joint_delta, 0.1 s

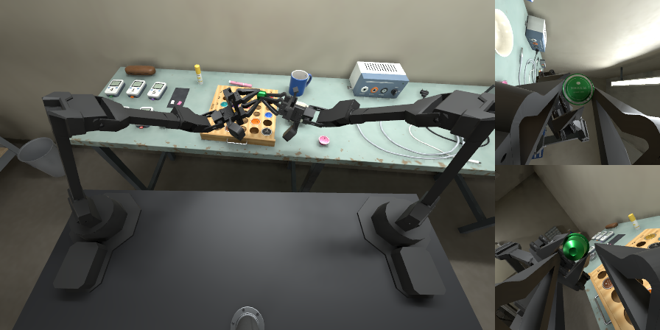R joints 39 16 115 141 55 52, 415 -50 1057, 34 93 11, 88 -28 -40, 46. L joints 49 26 103 161 54 102, 418 -27 1063, 41 -88 23, -15 19 97, 36. Camera -137 1 1493, 55 1 -84, 1 -100 0

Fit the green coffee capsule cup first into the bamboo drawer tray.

R484476531482505511500 L493500506488500500495
